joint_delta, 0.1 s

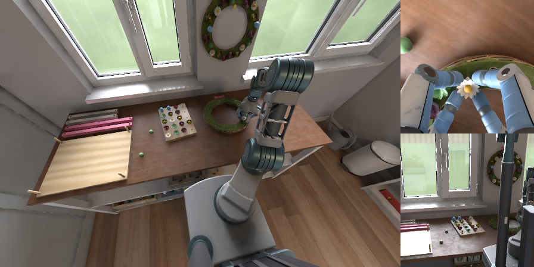R joints 46 -24 24 110 0 45 -95, 519 -259 827, 0 0 -100, 29 96 0, 26, tips 0 -22 156, 24 0 156, 0 23 156, -22 0 157. Torso joints 528. Base. Camera 11 148 1489, 56 -12 -82, -21 -98 0

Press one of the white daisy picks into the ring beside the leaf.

R500500498502500498500487t500502499i496500498m500496498r504500498 B500500500
